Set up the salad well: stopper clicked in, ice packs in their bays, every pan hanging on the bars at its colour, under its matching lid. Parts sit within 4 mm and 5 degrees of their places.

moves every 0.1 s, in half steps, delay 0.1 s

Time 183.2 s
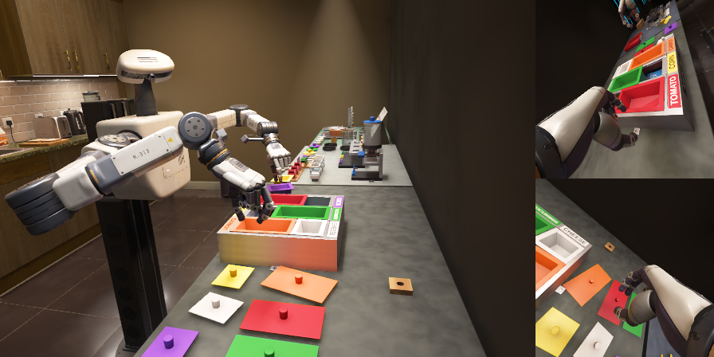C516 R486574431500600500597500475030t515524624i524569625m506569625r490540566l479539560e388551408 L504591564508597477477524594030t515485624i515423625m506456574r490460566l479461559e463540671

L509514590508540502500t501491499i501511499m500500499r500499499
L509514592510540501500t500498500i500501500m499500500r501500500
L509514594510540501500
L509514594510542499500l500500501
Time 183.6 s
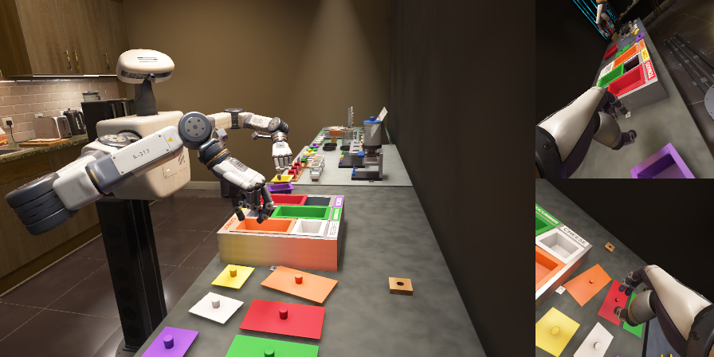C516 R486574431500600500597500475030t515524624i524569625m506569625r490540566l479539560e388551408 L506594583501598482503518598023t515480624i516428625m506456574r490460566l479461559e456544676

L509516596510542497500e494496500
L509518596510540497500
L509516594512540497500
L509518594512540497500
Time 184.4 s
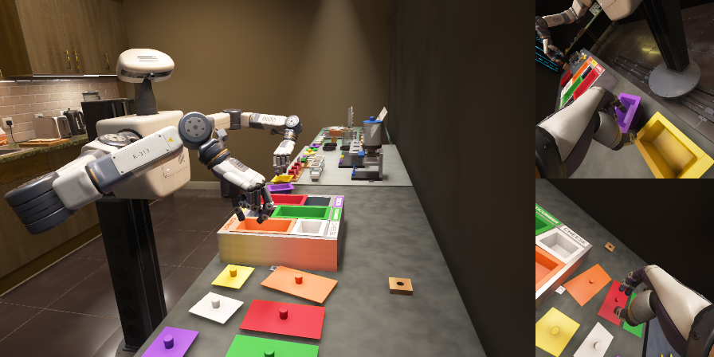C516 R486574431500600500597500475030t515524624i524569625m506569625r490540566l479539560e388551408 L509600624499600495557505582027t515482624i515425625m506456574r491460566l478461560e454544677

L508526566510530497500
L504528544508520500500
L503518522504510500500
hold
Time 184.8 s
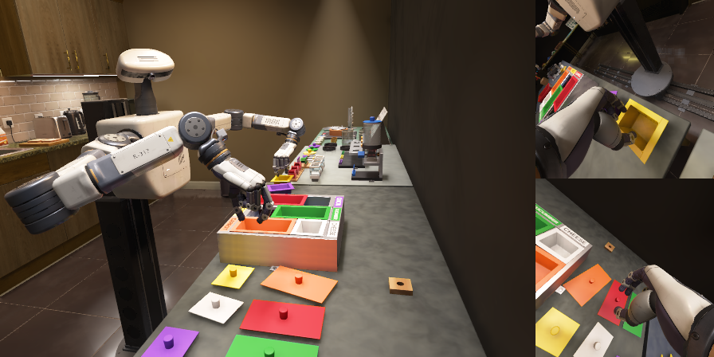C516 R486574431500600500597500475030t515524624i524569625m506569625r490540566l479539560e388551408 L510605637500600499571501570027t515482624i515425625m506456574r490460566l478461560e455545676

L500502500
hold
hold
hold
L500524500
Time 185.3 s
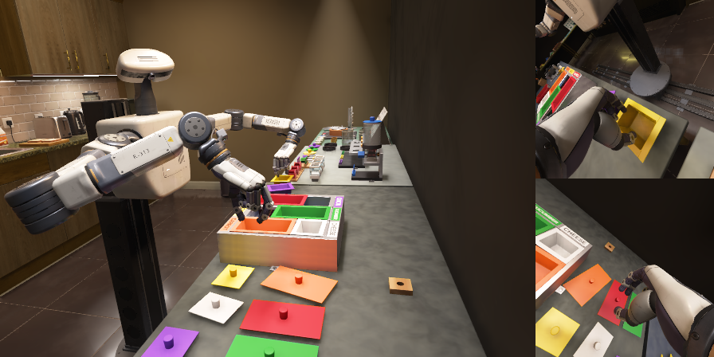C516 R486574431500600500597500475030t515524624i524569625m506569625r490540566l479539560e388551408 L510606637500600500571500570027t515482624i515425625m506456574r491460566l478461560e455545676

Re502500500 L500544502e506500496
L500536502
hold
hold
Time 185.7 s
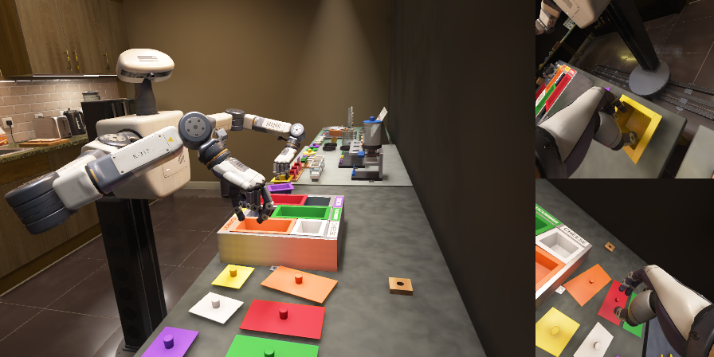C516 R486574431500600500597500475030t515524624i524569625m506569625r490540566l479539560e388551408 L510611637500600500571500570027t515482624i515425625m506456574r491460566l478461560e457545676

hold
hold
Lt499507500i505491500
Lt498514500i505487501
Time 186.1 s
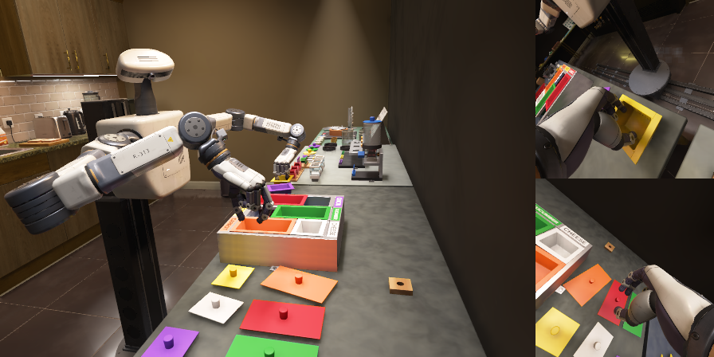C516 R486574431500600500597500475030t515524624i524569625m506569625r490540566l479539560e388551408 L510612637500600500571500570027t515482624i515425625m506456574r491460566l478461560e456545676

Li505487500
Li502492500
Lt499509499i502491499
Lt498513498i502489498
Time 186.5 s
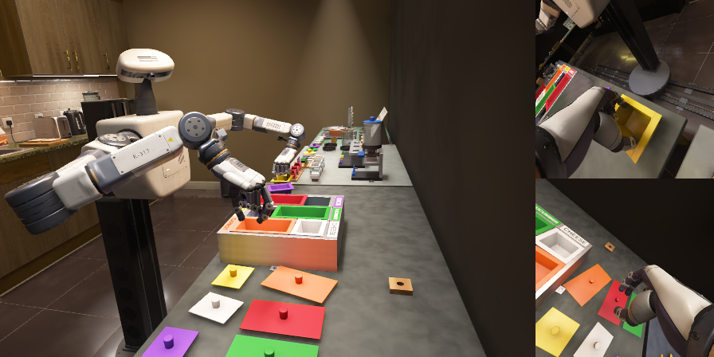C516 R486574431500600500597500475030t515524624i524569625m506569625r490540566l479539560e388551408 L510612637500600500571500570041t513491625i521415626m506456574r491460566l478461560e456545676

Lt498515498
Lt498517498i501487498
Lt496518498i500486499
Lt495514498i499486499
hold
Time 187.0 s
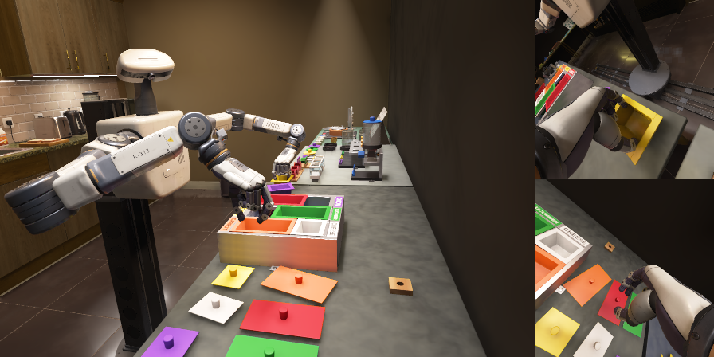C516 R486574431500600500597500475030t515524624i524569625m506569625r490540566l479539560e388551408 L510612637500600500571500570042t513493625i521417625m506456574r491460566l478461560e456545676

hold
L500474500
L500446498
L500422494
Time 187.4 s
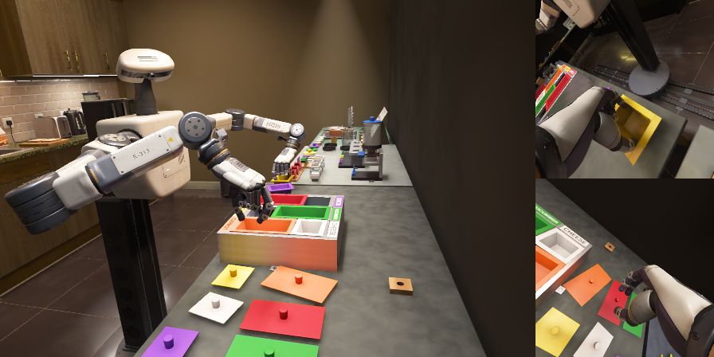C516 R486574431500600500597500475030t515524624i524569625m506569625r490540566l479539560e388551408 L510610637500600500571500570041t510493624i520416626m506456574r491460566l478461560e456545676

L497412486
L494416472502498500500
L492428458
L489446443
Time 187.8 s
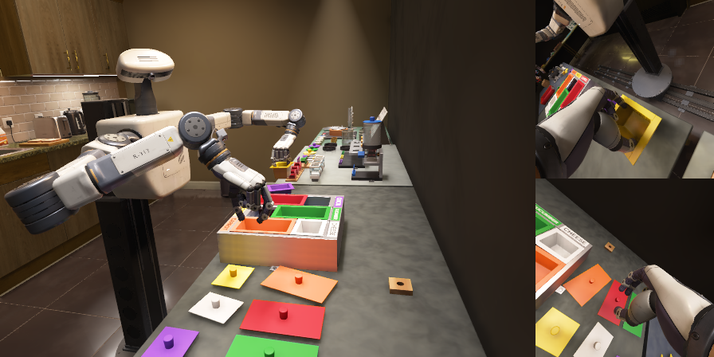C516 R486574431500600500597500475030t515524624i524569625m506569625r490540566l479539560e388551408 L509593634500600500571499570041t510493624i520416626m506456574r491460566l478461560e455543676

L486460429
L483474413498500500500e519484487
L481486401
L480494395
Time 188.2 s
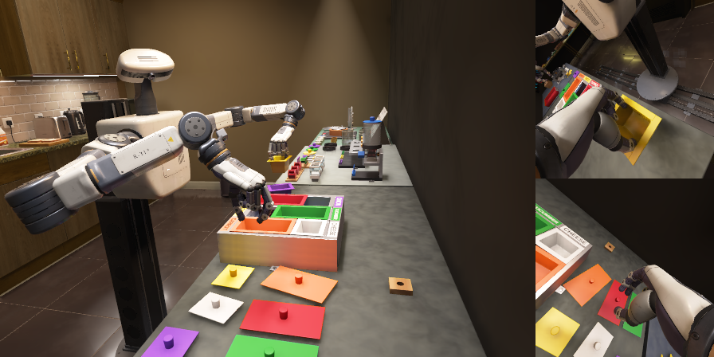C516 R486574431500600500597500475030t515524624i524569625m506569625r490540566l479539560e388551408 L507584619500600501571499571041t510493624i520416626m506456574r491460566l478461560e458541674

L480498393500498500500
L478498391
L478498391e546486461
L478498391e550482455
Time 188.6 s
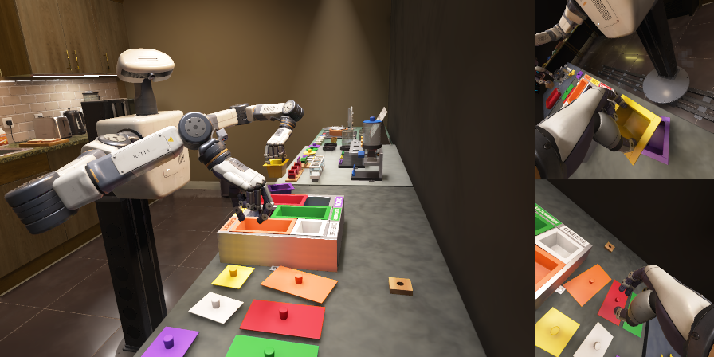C516 R486574431500600500597500475030t515524624i524569625m506569625r490540566l479539560e388551408 L503583597501600501570499571041t509493624i520416626m506456574r491460566l478461560e466538669

L480498391e549480451
L480498391e553482441
L478498389e551484439
L478498391498498500500e550486431
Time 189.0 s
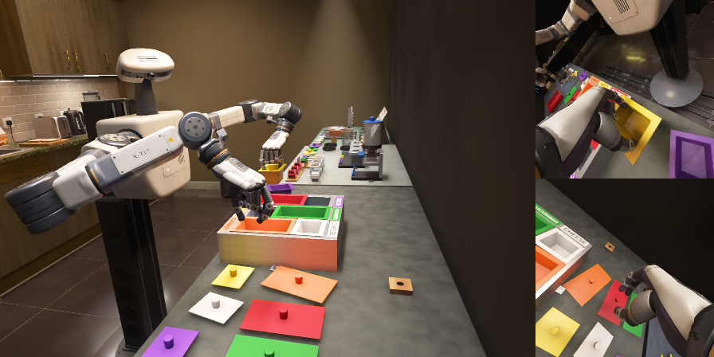C516 R486574431500600500597500475030t515524624i524569625m506569625r490540566l479539560e388551408 L498583574500600501570499571041t509493624i520416626m506456574r491460566l478461560e478534658

L478498391e548488427
L480498391e546486421
L480498391e541482416
L480498391
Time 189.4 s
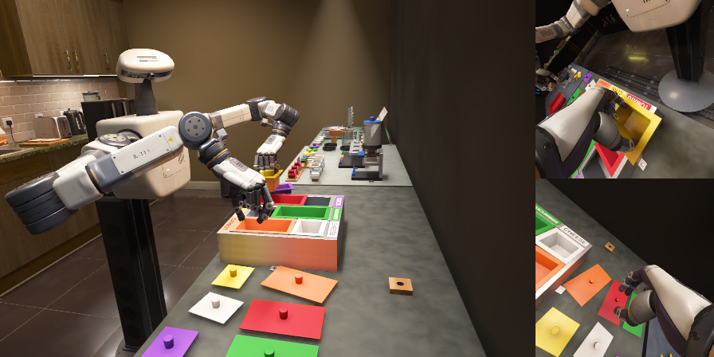C516 R486573431500600500597500475030t515524624i524569625m506569625r490540566l479539560e388551408 L494582551500600501570499572041t509493624i520416626m506456574r491460566l478461560e488531642

L480496391
L478496393e527490404
L478500393498498500500e521488403
L483510407e514494417
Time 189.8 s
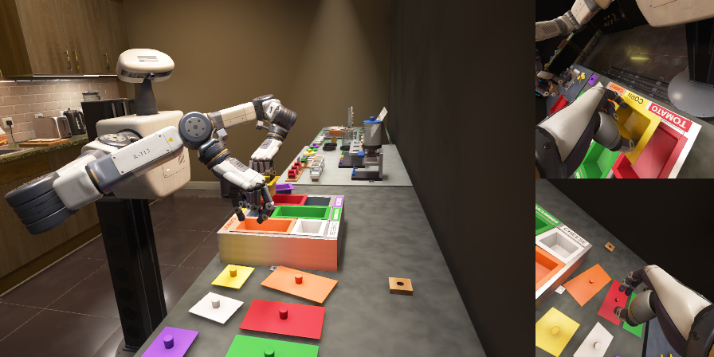C516 R486574431500600500597500475030t515524624i524569625m506569625r490540566l479539560e388551408 L490582527500600501570499572041t509493624i520416626m506456574r491460566l478461560e496529622

L486518425
L492516458
L497506486
hold
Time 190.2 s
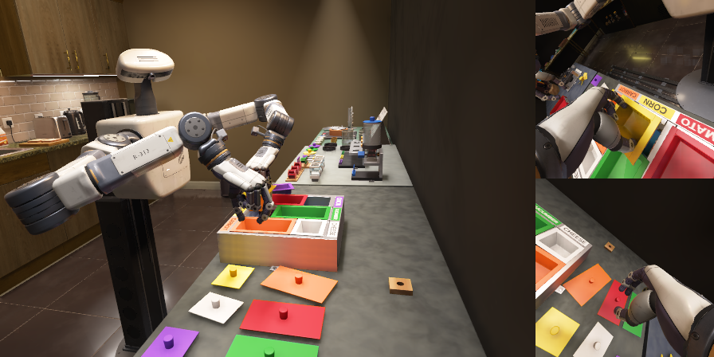C516 R486574431500600500597500475030t515524624i524569625m506569625r490540566l479539560e388551408 L487585511500600500569500572041t509493624i520416626m506456574r491460566l478461560e498529607

hold
hold
L500506500502498500500
L500514502502496502500
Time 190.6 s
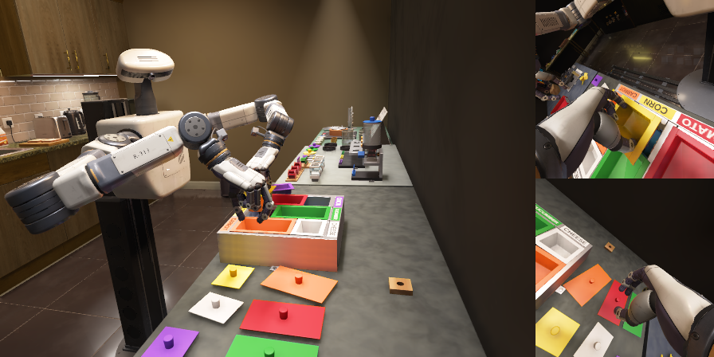C516 R486574431500600500597500475030t515524624i524569625m506569625r490540566l479539560e388551408 L487585512500600500569500572041t509493624i520416626m506456574r491460566l478461560e498529607

L498534504
L500552504502500502500
L500562500e506530492
L500560498e504526494
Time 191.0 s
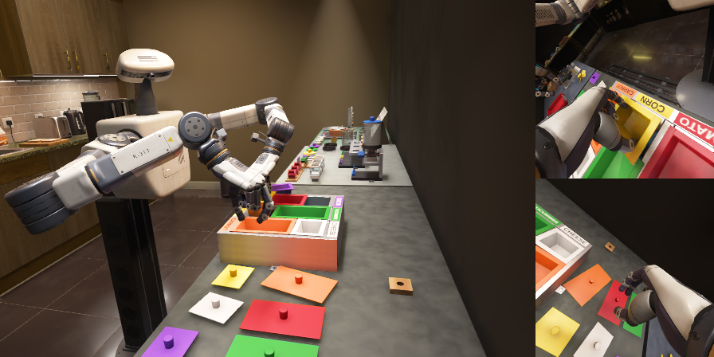C516 R486574431500600500597500475030t515524624i524569625m506569625r490540566l479539560e388551408 L487591512499600501568500573041t509493624i520416626m506456574r491460566l478461560e499533607

L500546500e502520500
L500528502e502516498
L500512500e500504502
hold
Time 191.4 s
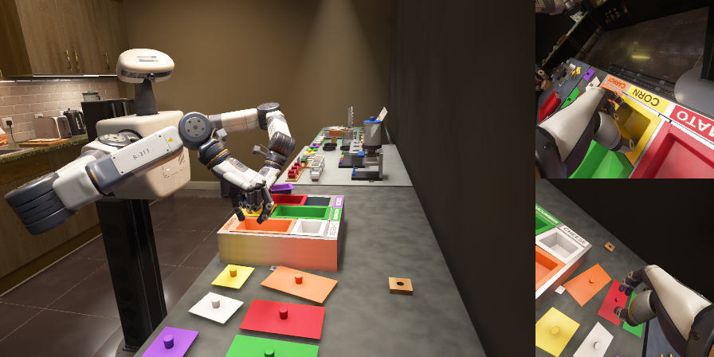C516 R486574431500600500597500475030t515524624i524569625m506569625r490540566l479539560e388551408 L487601512499600502568500573041t509493624i520416626m506456574r491460566l478461560e499537606

hold
hold
hold
Lt501493500i502511500
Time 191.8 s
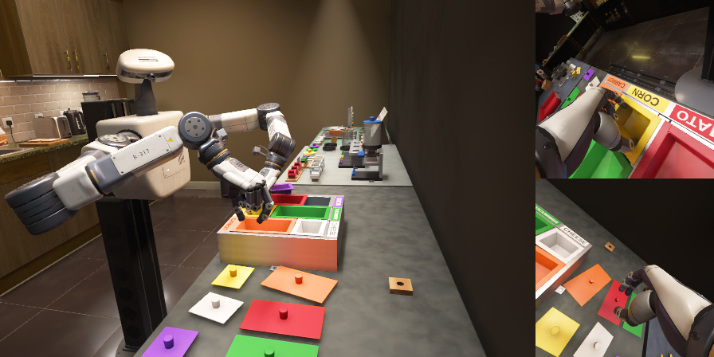C516 R486574431500600500597500475030t515524624i524569625m506569625r490540566l479539560e388551408 L487602512498600501568500573041t509492624i520416626m506456574r491460566l478461560e499537606

Lt501492500
hold
L500500500i500505499
hold
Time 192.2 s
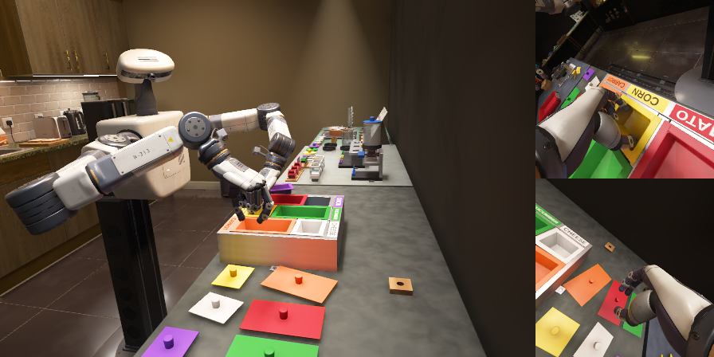C516 R486574431500600500597500475030t515524624i524569625m506569625r490540566l479539560e388551408 L487602512499600502568500573028t510485624i522427625m506456574r491460566l478461560e499537606

hold
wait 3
L500472500
L502446506
L508448536
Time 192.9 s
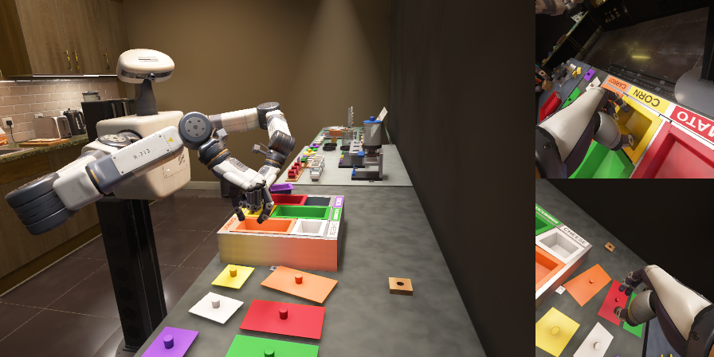C516 R486574431500600500597500475030t515524624i524569625m506569625r490540566l479539560e388551408 L487598512499600502568500573027t510484624i522428625m506456574r491460566l478461560e499536606

L514472571e490484573
L521490599498498500500e483492597
L524502609e478502603
L526508611e473514600
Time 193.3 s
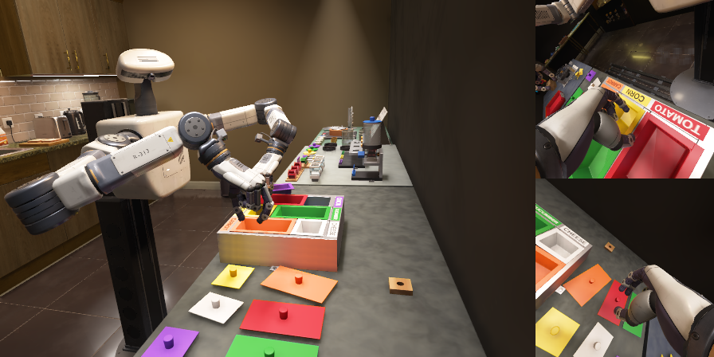C516 R486574431500600500597500475030t515524624i524569625m506569625r490540566l479539560e388551408 L490593528499600501567500574027t510484624i522428625m506456574r491460566l478461560e497533619

L526508611e467514596
L526508611e461512592
L524508611e457510586
L524508611e452512583
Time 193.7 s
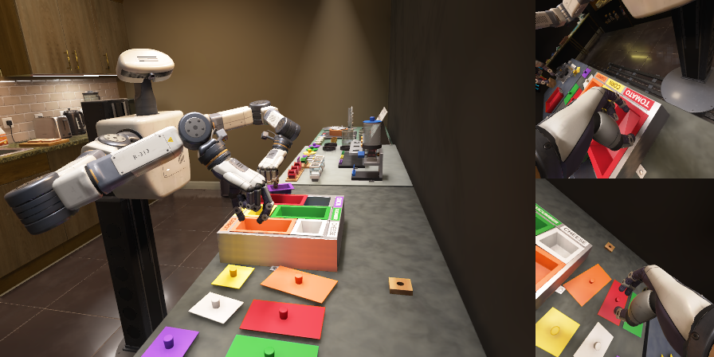C516 R486574431500600500597500475030t515524624i524569625m506569625r490540566l479539560e388551408 L495594551499600500567500574027t510484624i522428625m506456574r491460566l478461560e490535640

L524506611500500498500e450512575
L526506611e448510569
L526506611
L526508611
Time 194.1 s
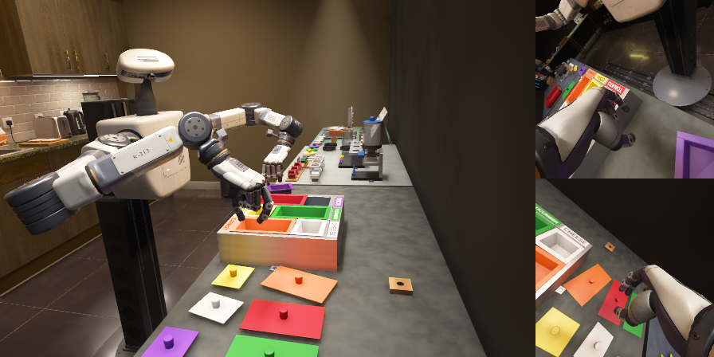C516 R486574431500600500597500475030t515524624i524569625m506569625r490540566l479539560e388551408 L500596575500600500567500574027t510484624i522428625m506456574r491460566l478461560e479538657

L524508611
L524510607
L523516597e462508532
L515536563e481506515
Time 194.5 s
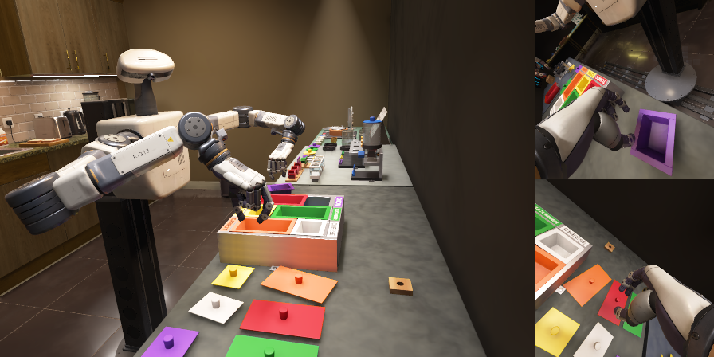C516 R486573431500600500597500475030t515524624i524569625m506569625r490540566l479539560e388551408 L505598598500600500567500574027t510484624i522428625m506456574r491460566l478461560e468541668

L508552528e492508506
L502542504e500506500
hold
hold
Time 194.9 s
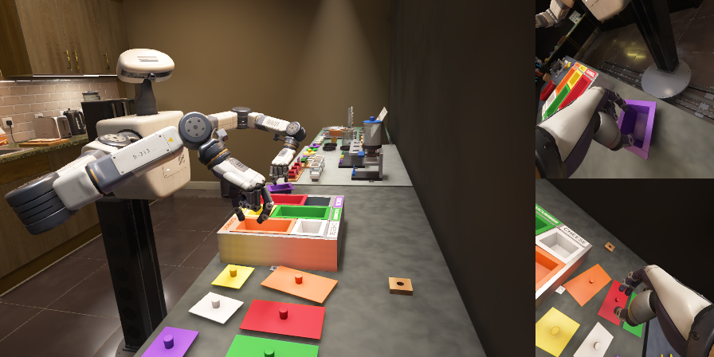C516 R486574431500600500597500475030t515524624i524569625m506569625r490540566l479539560e388551408 L506606604500600500567500574027t510484624i522428625m506456574r491460566l478461560e465543670

hold
hold
L500524500500498500500
L498544500
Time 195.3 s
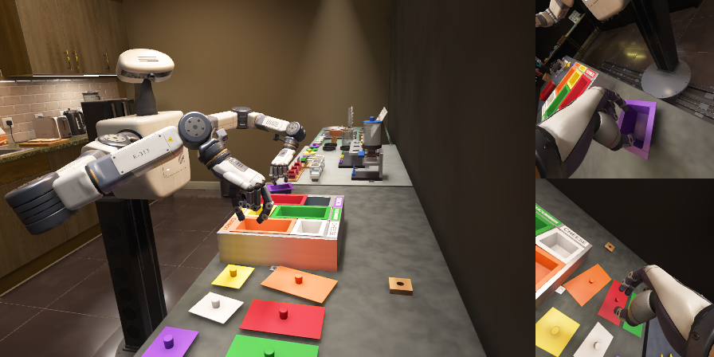C516 R486574431500600500597500475030t515524624i524569625m506569625r490540566l479539560e388551408 L506606604500600500567500574027t510484624i522428625m506456574r491460566l478461560e465543670

L498536500
hold
hold
hold
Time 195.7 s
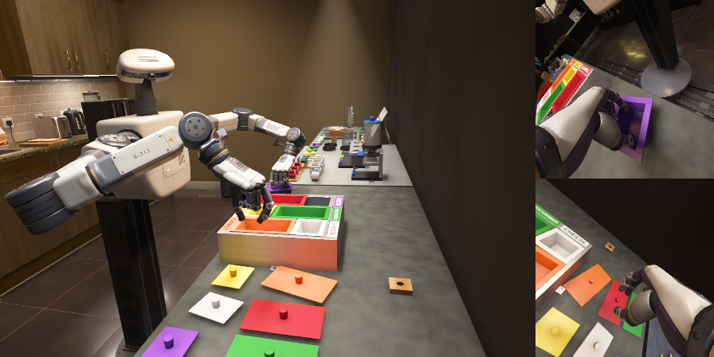C516 R486574431500600500597500475030t515524624i524569625m506569625r490540566l479539560e388551408 L506612604500600500567500575027t510484624i522428625m506456574r491460566l478461560e466545670

Lt498512500i500486501
Li499486501
Lt498510499i499486500
Lt499506499i499488499
Lt500507499i500486499
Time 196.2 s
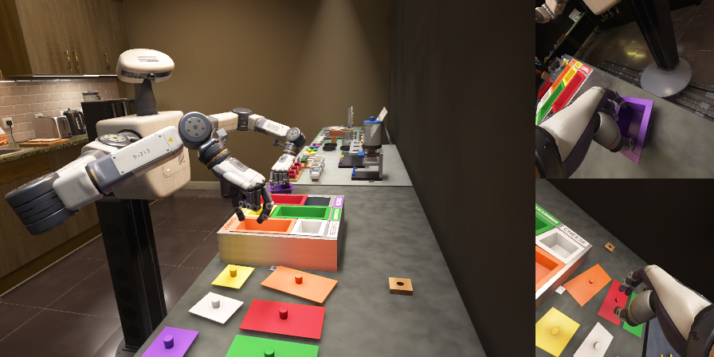C516 R486574431500600500597500475030t515524624i524569625m506569625r490540566l479539560e388551408 L506612604500600500567500575041t509493625i521417626m506456574r491460566l478461560e466544670

Lt501510499i500486499
Lt501513498
Lt500515498i501486498
Lt499518498i503487498
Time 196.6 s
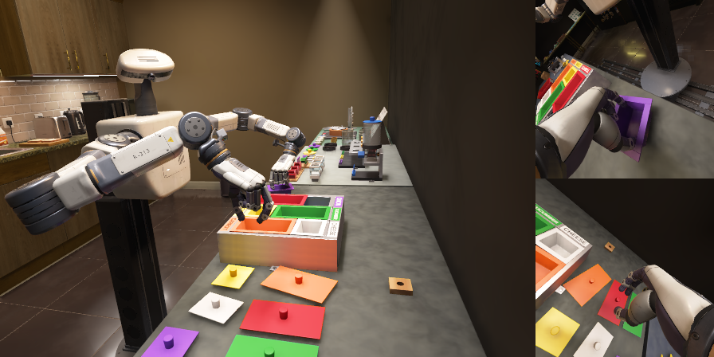C516 R486574431500600500597500475030t515524624i524569625m506569625r490540566l479539560e388551408 L506612604500600500567500575040t510490624i520414626m506456574r491460566l478461560e466544670

hold
hold
L500476500500496500500
L502448498500488500500
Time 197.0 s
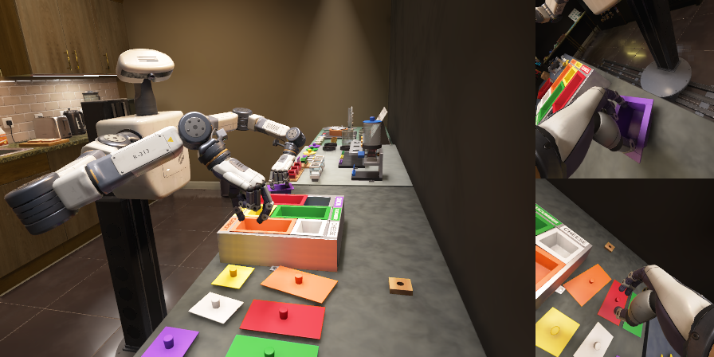C516 R486574431500600500597500475030t515524624i524569625m506569625r490540566l479539560e388551408 L506612603500600500567500575041t511492624i521416626m506456574r491460566l478461560e466544670

L505426490500478500500
L509418475500470500500
L517428453500464500500
L526448432500462500500e521478483
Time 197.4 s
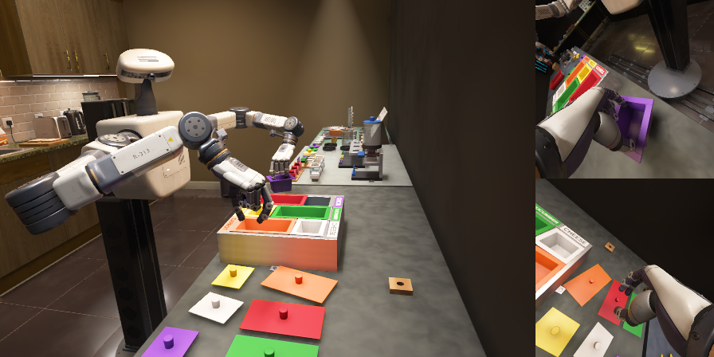C516 R486574431500600500597500475030t515524624i524569625m506569625r490540566l479539560e388551408 L507601602500600501558499582041t512492624i522416626m506456574r491460566l478461560e463542671

L533464414500464500500e536474470
L537474404500464500500
L540478398500464500500
L540478398498464500500
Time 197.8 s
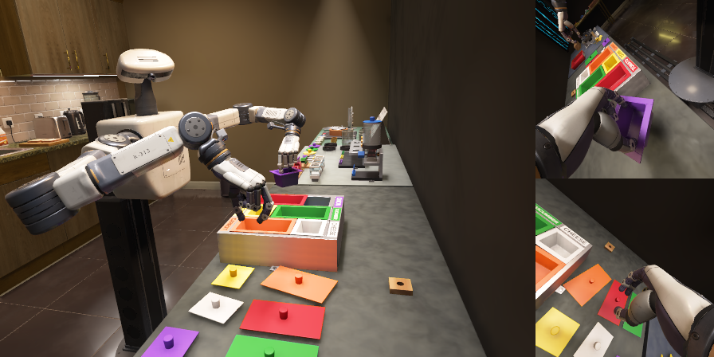C516 R486574431500600500597500475030t515524624i524569625m506569625r490540566l479539560e388551408 L514589585500600501531499595041t512492624i522416626m506456574r491460566l478461560e470538666

L541478400500462498500
L540476398500462498500e547470439
L540476398500464498500e544464433
L540476398500464498500e542460426
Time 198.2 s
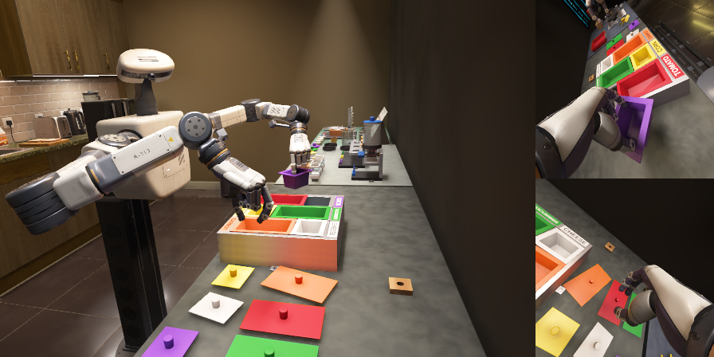C516 R486574431500600500597500475030t515524624i524569625m506569625r490540566l479539560e388551408 L521585566500600501508499600041t512492624i522416626m506456574r491460566l478461560e481533654

L541478400500462500500e538462422
L540478398498462500500e533460416
L540478398500462498500
L539484406500464498500
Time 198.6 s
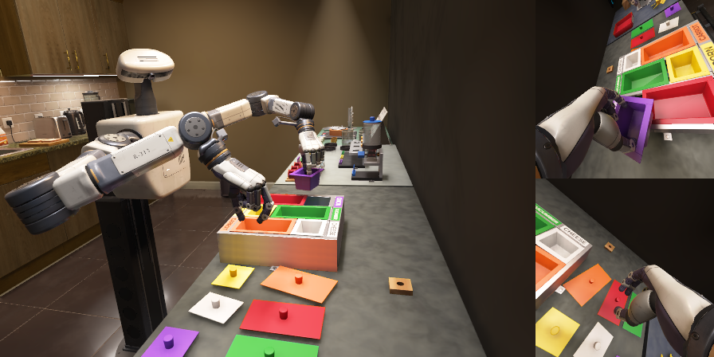C516 R486574431500600500597500475030t515524624i524569625m506569625r490540566l479539560e388551408 L531580542499600501478499598041t512492624i522416626m506456574r491460566l478461560e489524637

L528514432500470498500
L516546463500476498500
L507542490500486498500e505498482
L502516498
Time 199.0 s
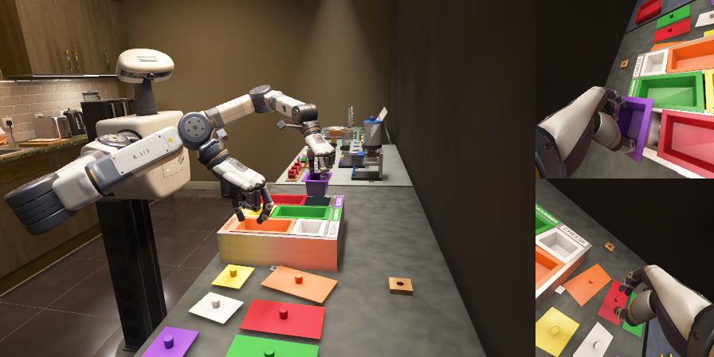C516 R486574430500600500597500475030t515524624i524569625m506569625r490540566l479539560e388551408 L537582527499600501457499590041t512492624i522416626m506456574r491460566l478461560e493521623

hold
L498500500500500500500
hold
L502504502
